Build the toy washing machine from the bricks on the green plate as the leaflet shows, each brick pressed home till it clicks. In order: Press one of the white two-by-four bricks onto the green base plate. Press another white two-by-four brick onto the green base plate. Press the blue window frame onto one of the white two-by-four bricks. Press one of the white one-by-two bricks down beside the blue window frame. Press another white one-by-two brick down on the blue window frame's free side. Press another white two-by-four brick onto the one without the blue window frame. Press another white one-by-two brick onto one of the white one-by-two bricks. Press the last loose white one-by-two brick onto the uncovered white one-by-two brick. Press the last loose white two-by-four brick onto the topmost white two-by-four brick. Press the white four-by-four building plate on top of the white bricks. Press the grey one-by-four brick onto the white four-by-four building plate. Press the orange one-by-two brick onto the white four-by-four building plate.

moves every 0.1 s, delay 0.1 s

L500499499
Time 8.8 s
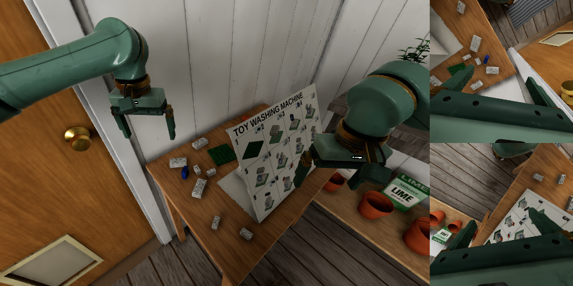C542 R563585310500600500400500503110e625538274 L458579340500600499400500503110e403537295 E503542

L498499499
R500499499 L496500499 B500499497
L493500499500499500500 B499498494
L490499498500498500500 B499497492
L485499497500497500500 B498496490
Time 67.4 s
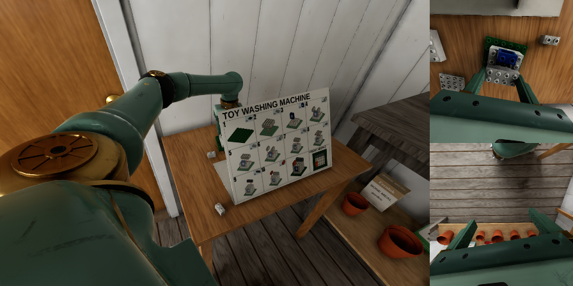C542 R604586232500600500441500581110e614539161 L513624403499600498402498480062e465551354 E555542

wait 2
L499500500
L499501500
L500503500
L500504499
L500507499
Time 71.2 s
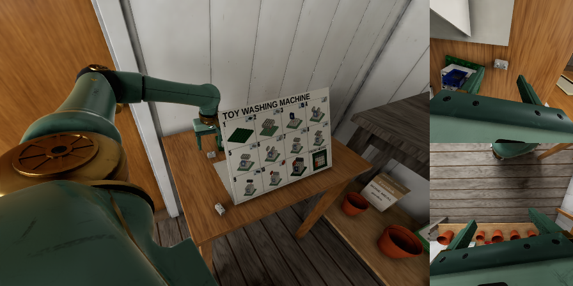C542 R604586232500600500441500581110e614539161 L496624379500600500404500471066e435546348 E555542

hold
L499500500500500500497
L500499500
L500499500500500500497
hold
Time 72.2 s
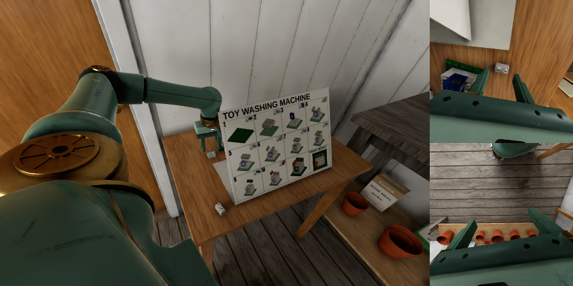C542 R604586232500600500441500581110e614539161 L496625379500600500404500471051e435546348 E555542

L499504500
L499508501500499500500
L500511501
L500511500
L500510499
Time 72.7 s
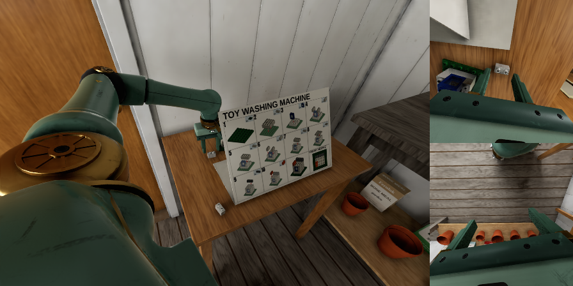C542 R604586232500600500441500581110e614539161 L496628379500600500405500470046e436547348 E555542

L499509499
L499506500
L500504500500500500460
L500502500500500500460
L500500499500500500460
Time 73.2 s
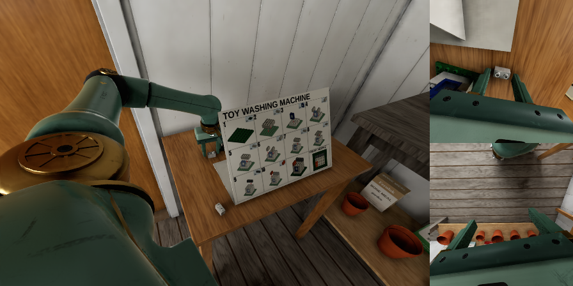C542 R604586232500600500441500581110e614539161 L496633379500600500405500470046e437548349 E555542

L499499500500500500490
L500498500500500500490
L500495500500500500490
L500490499
L499485499
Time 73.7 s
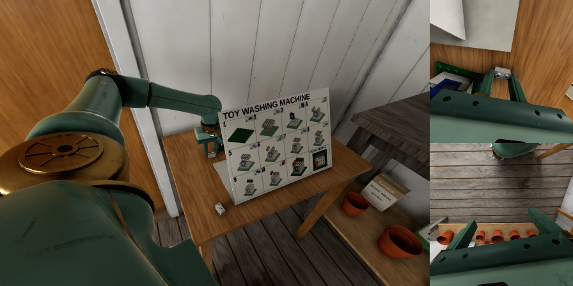C542 R604586232500600500441500581110e614539161 L496632379500600500405500470030e437548349 E555542

L499481502500503500500
L499480509500512500500
L499481516500522500500
L499480521500528501500
L499479523500531501500
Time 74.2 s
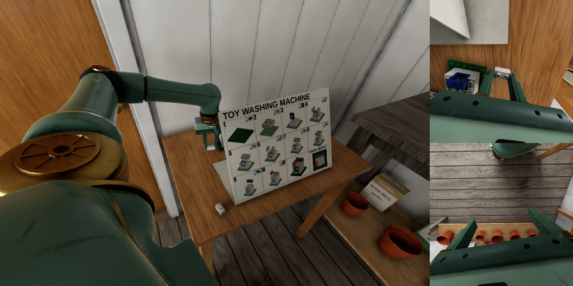C542 R604586233500600500441500581110e614539161 L496623382500600500401500486030e436546348 E555542

L500478523501532500500e507495503
L503478521501532500500e510494504
L509477517501532501500
L516479512500532501500
L523487508500531500500
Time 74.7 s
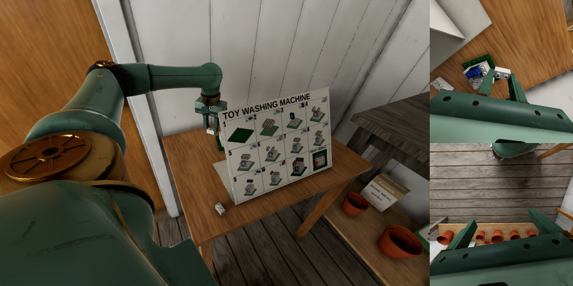C542 R604586232500600500441500581110e614539161 L497612394500600500410500543030e440544350 E555542

L528495504500531500500
L530502502501532500500
L530506500501532500500
L528508500501530500500
L525507500501526500500
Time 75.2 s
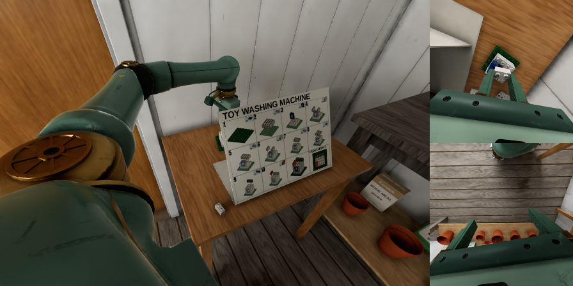C542 R604586232500600500441500581110e614539161 L511609396500600499448501586030e454545353 E555542

L520506500501521500500
L514505500500515500500
L508504500500508500500
L505503499
hold
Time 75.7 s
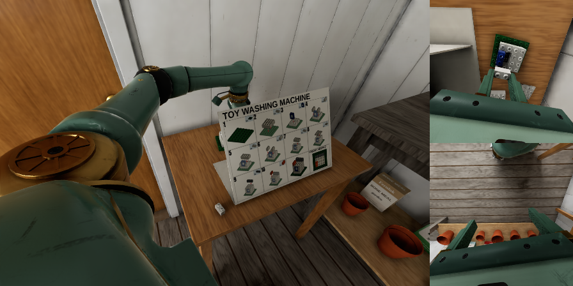C542 R604586232500600500441500581110e614539161 L521613397500600500480500598030e463548354 E555542

hold
hold
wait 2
L501502501
L502506501500500499500
L501511500
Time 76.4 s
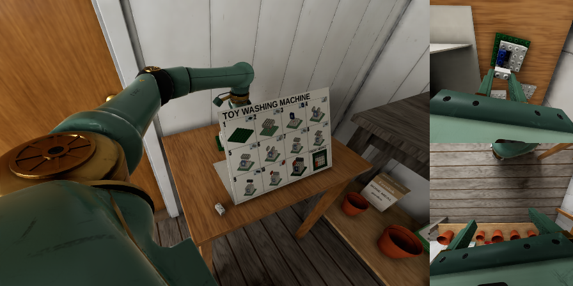C542 R604586232500600500441500581110e614539161 L522614397500600500480500598030e464549354 E555542

L500513500
L499512499
L499508499
L498505500
L499504500
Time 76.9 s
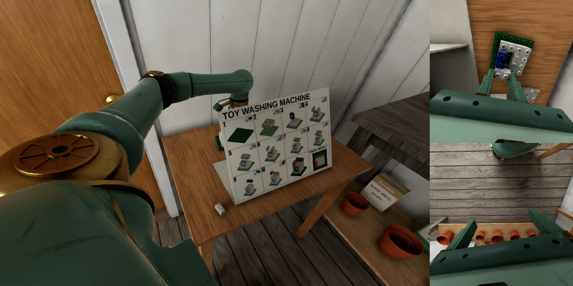C542 R604586232500600500441500581110e614539161 L522619397501600500480500598030e465551354 E555542

L500506500
L500507499
L499506499
hold
hold
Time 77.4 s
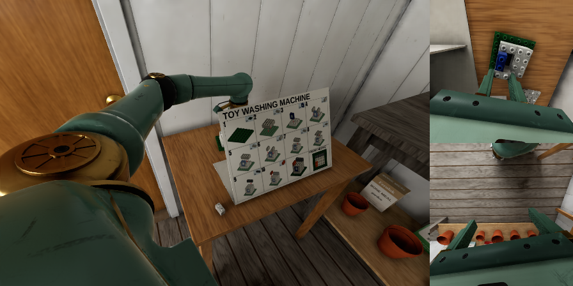C542 R604586233500600500441500581110e614539161 L522622397501600500480500598030e465552354 E555542

L499506500
L500507500
hold
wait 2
L499504500500500500509
L499501500
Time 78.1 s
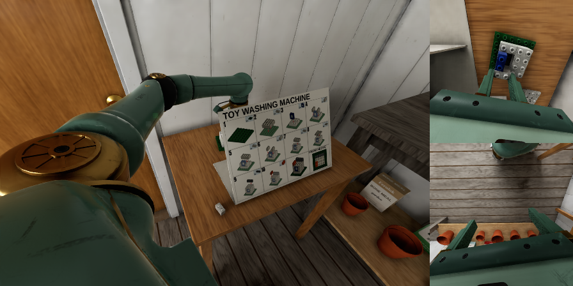C542 R604586233500600500441500581110e614539161 L522622397501600500480500598030e466552354 E555542

L499500499
L499499499500500500514
L500499499500500500508
L500499500500500500497
hold
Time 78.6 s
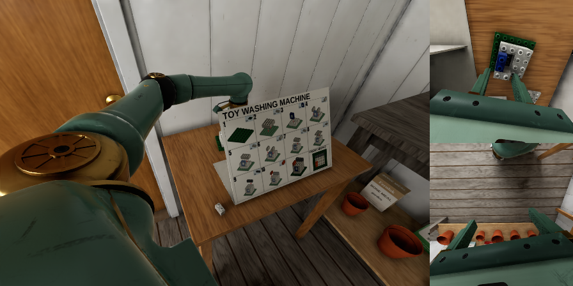C542 R604585232500600500441500581110e614539161 L522622397500600500480500598039e465552354 E555542

L500499500500500500497
L500496500
L500492500
L500487500
L500482500e498489501
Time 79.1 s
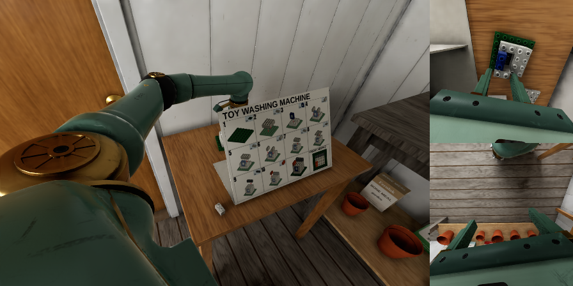C542 R604586232500600500441500581110e614539161 L522620397500600500480501598039e465551354 E555542

L499469499
L499455498500501500500
L499445498500504501500
L499441497500507502497
L499440495500510503509
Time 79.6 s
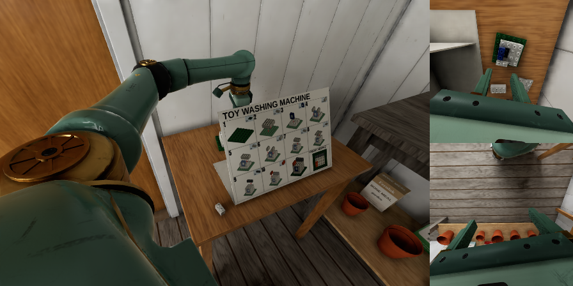C542 R604586232500600500441500581110e614539161 L522602397500600500482500598039e463544354 E555542

L499440493499512503497
L499441489499512503500
L499442484500512503497
L505446476500512504500
L512452470500512504500
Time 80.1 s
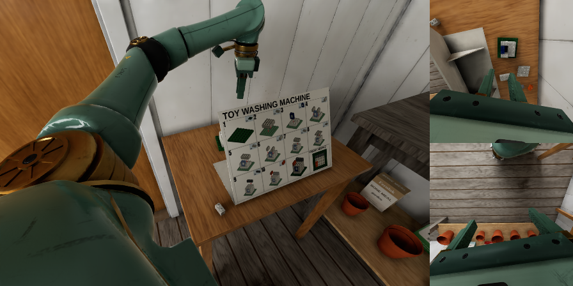C542 R604586232500600500441500581110e614539161 L521571392496600500502500600030e464532354 E555542

L519465463500512504500
L521481458500512503500
L512500452500512503500
L500515447500512503500
L491522445500512503500
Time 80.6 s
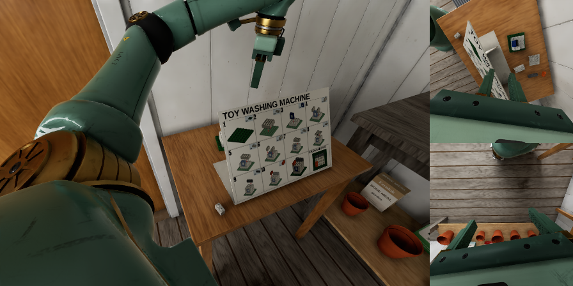C542 R604586232500600500441500581110e614539161 L529557373491600503523499597030e467522352 E555542

L488525446500512503500
L487527447500512503500
L486529447500512503500
L485530448500512503500
L484532450500512503500
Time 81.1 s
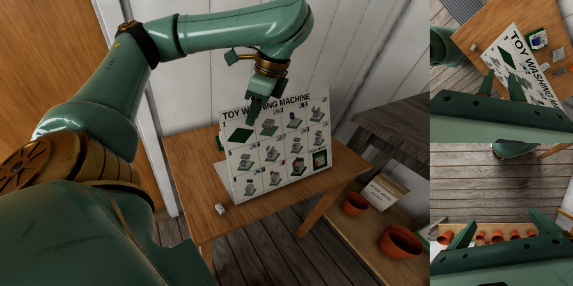C542 R604586232500600500441500581110e614539161 L524570345487599508544499590030e461526353 E555542

L484536453501512502500
L484540457501511502500
L484544462500512503500
L485548467500512503500
L486552475501512502500
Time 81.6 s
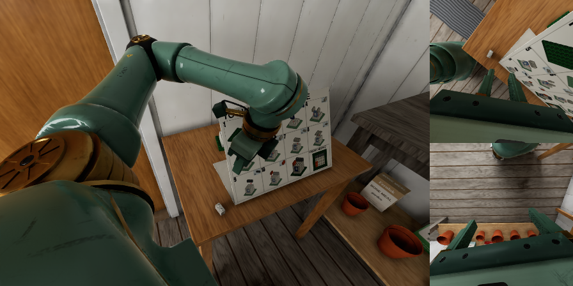C542 R604586232500600500441500581110e614539161 L517589322484598513562499578030e465534354 E555542

L486554482501511501500
L487552490501511501500
L489549497502510501500
L492540502502508501500
L495529504501506501500
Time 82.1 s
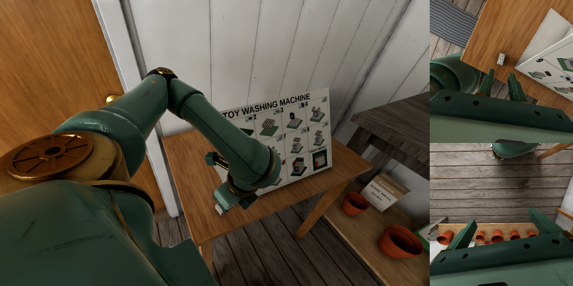C542 R604586232500600500441500581110e614539161 L510617314484597519577500564030e469551354 E555542

L497515503500504500500
hold
hold
hold
L500500500
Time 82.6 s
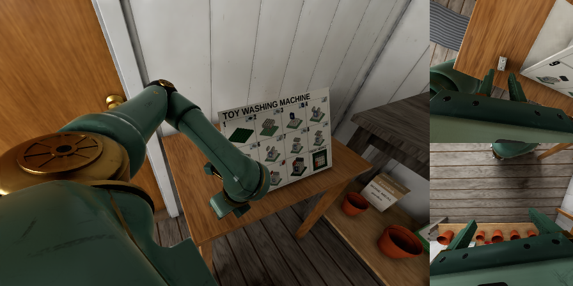C542 R604586232500600500441500581110e614539161 L509625315485597521580500559030e467556353 E555542

hold
L499502500
L498506501
L497509502
L497510502
L497510502
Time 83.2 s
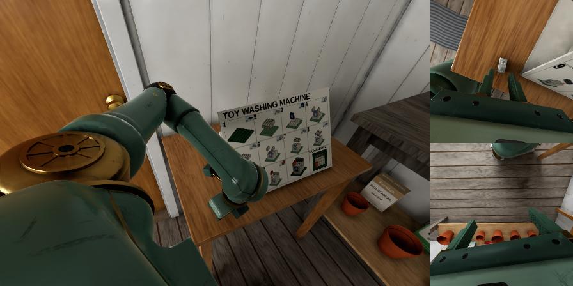C542 R604586232500600500441500581110e614539161 L508628316484597521580500559030e466557353 E555542

L498510502
L499507502
L499505501
L499503500500500500470
hold
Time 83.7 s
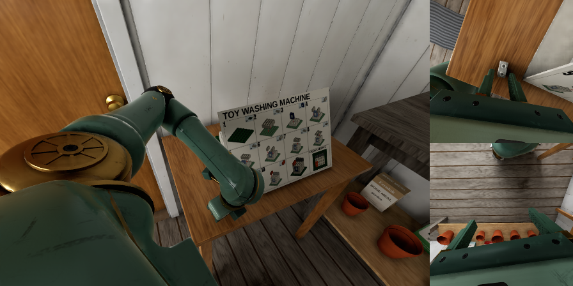C542 R604586232500600500441500581110e614539161 L507632316484597521580500560030e464559352 E555542

hold
hold
L500497500
L501493499
L501487498
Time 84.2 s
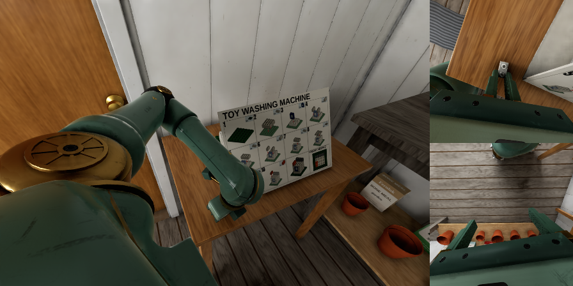C542 R604586232500600500441500581110e614539161 L507631316484597521580500560014e464559352 E555542

L501483498
L500474499500494500500
L498462499500483500500
L492452504500475500500
L484448511500471501500
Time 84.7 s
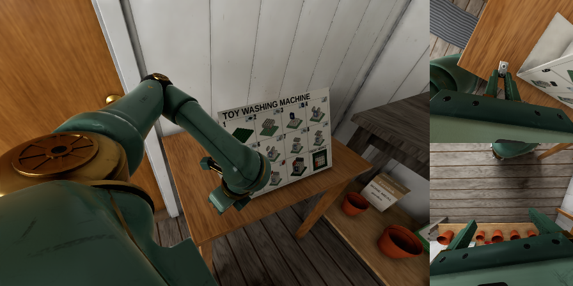C542 R604586232500600500441500581110e614539161 L507617316482597518570500571014e464552354 E555542

L475452520500469501500
L468460528500468501500
L464468534500468501500
L461475538500468501500
L460480541500468501500
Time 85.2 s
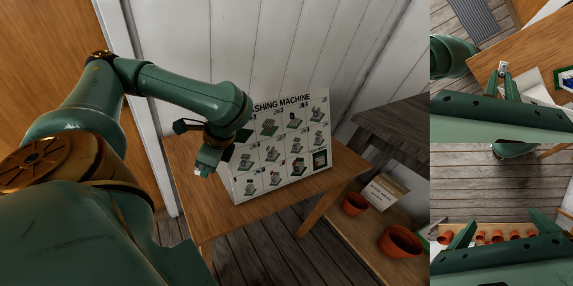C542 R604586232500600500441500581110e614539161 L493596329476597506522500597014e441539350 E555542

L461484542500468501500
L463488545500468501500
L466491548501468501500
L473497551501468501500
L482505554500469501500
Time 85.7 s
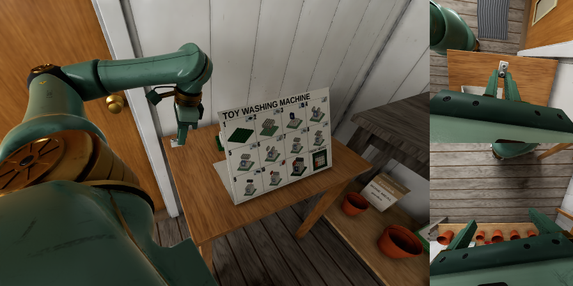C542 R604586232500600500441500581110e614539161 L474589351476597491465501594014e418542338 E555542

L495511555500469500500
L510514554501468500500
L524510550502468500500
L536502545502469500500
L545494539502469500500e550489522
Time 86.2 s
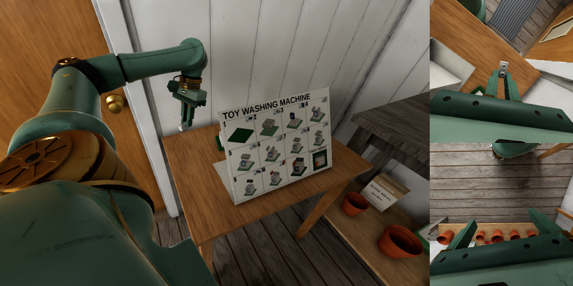C542 R604586232500600500441500581110e614539161 L477594378484596478420501560014e427541344 E555542

L551490532501468500500e555486519
L552495528501468500500
L550511524501469500500
L541527519502470499500
L527540513502471499500
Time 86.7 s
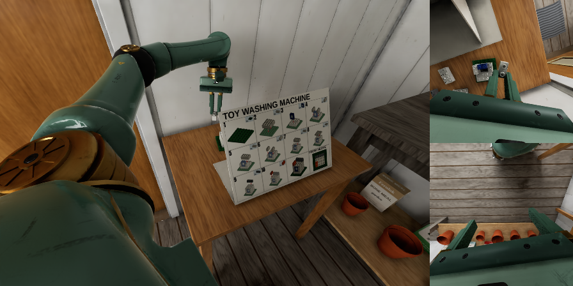C542 R604586233500600500441500581110e614539161 L503595394497596473400500508014e455537354 E555542

L514542508501477499500
L506535504501486499500
L502524502501493500500
L500514500
L500506500
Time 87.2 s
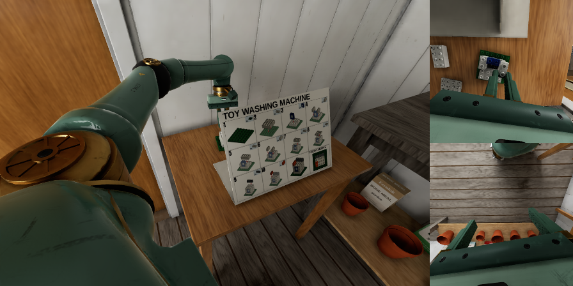C542 R604586233500600500441500581110e614539161 L508612397505597475402500479014e463544354 E555542

L499502500
hold
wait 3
L499502500
L499506499500500501500
L499511499
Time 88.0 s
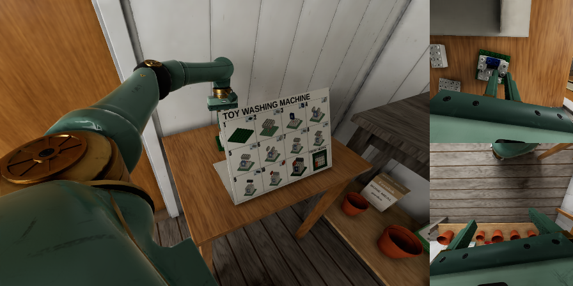C542 R604586233500600500441500581110e614539161 L508613398505597475402500479014e463545354 E555542

L499514500
L500512500
L501508500
L501505500
L501504500
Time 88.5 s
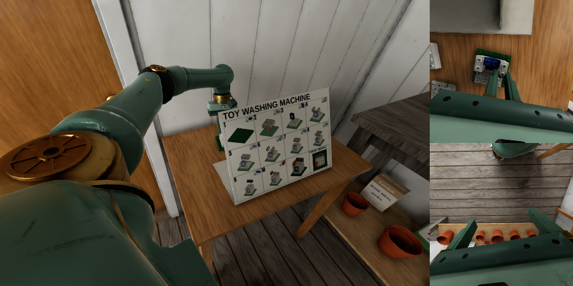C542 R604586233500600500441500581110e614539161 L508619397504597475402499479014e465548354 E555542

L500506499
L499507499
L499508499
hold
L500505500
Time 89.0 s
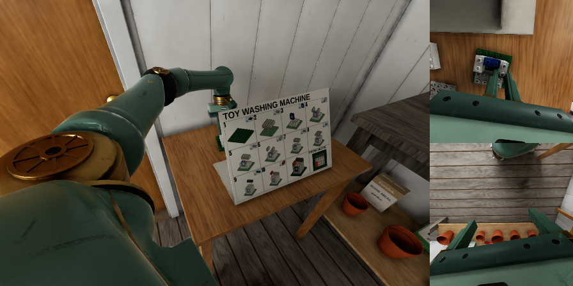C542 R604586233500600500441500581110e614539161 L508621398505597474402500479014e466549354 E555542

hold
hold
L500502500500500500509
L500501500
L500500500
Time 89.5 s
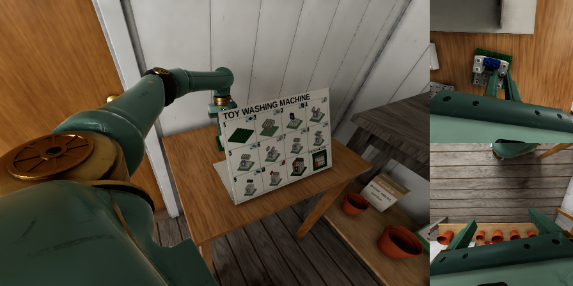C542 R604586233500600500441500581110e614539161 L508621398505597475402499479015e466549354 E555542

L500500500500500500515
L500500500500500500508
L499499500500500500497
hold
L500498499500500500497
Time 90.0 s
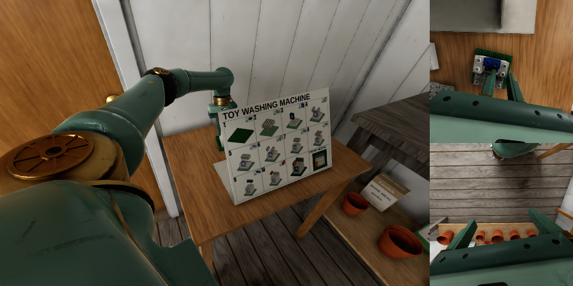C542 R604586233500600500441500581110e614539161 L508622398504597474402499479026e466549354 E555542

L500495499
L500492500
L499487500
L498483499501499500500
L493474496502497500500
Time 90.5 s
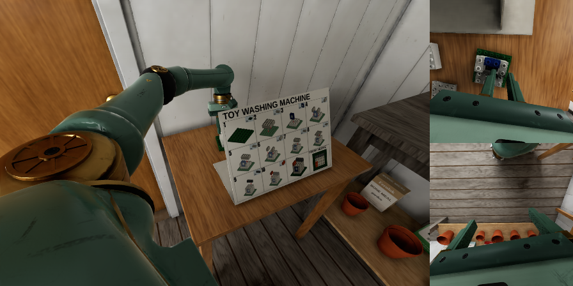C542 R604586233500600500441500581110e614539161 L508618398504597474402499479023e465548354 E555542

L485467492502494500523
L473466487503493500500
L465471483503492500500
L462474481503492501500
L465478482502493501500
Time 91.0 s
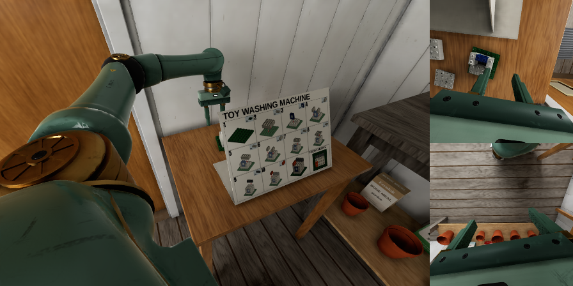C542 R604586233500600500441500581110e614539161 L499603392507598480405500470046e445541352 E555542

L474491487502494501500
L483503492501496501500
L491506496
L497502498
hold
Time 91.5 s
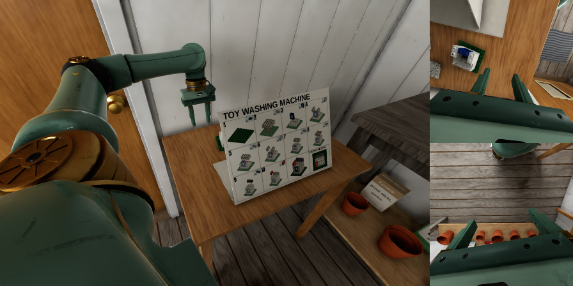C542 R604586233500600500441500581110e614539161 L487600386507599484408500461046e430541346 E555542

hold
L500499500
R499493499e498488499 L499493500e499496499
R499484499e496475498 L499484499501499499500e498490498
R499476499e494469498 L499477499e498486498
R499476499e494471499 L499476499500500500500e500487499
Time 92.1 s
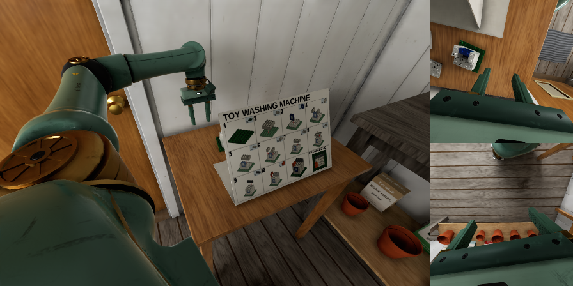C542 R605585233500600500441500581110e614536161 L488598387507599484408501461046e430541346 E555542

R500480500e495476499 L500480500e502489500
R500485501e496480499 L500485500e502490499
R500489500e496481500 L500489500e502490499
Re497485500 Le502494499
R500499500
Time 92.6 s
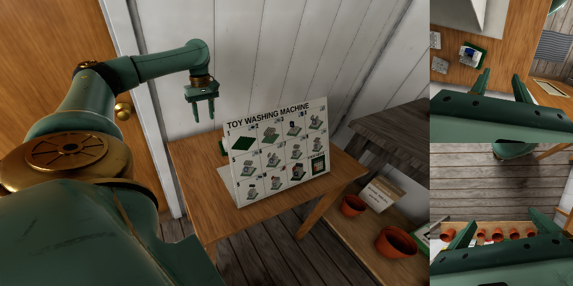C542 R608584235500600500441500581110e615532163 L491598389507598484408500461046e434544348 E555542

hold
hold
hold
hold
B501500500
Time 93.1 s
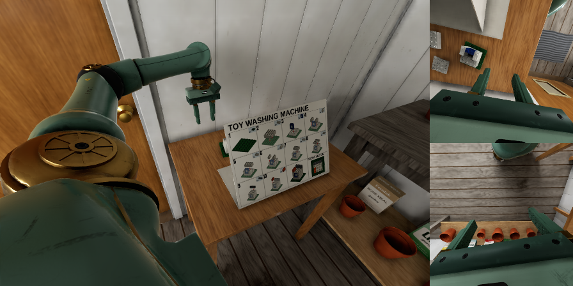C542 R609586236500600500441500581110e615533164 L491599390507599484408500461046e435545348 E555542

B503499500
B505499500
B507499500
B509498500
L500500500 B511497500
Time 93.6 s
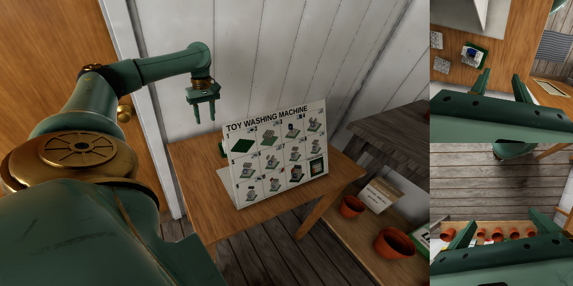C542 R609586236500600500441500581110e615533164 L491599390507599485408501461046e435545348 E555542

B513497500
B515497500
B517496500
B518496500
B520496500
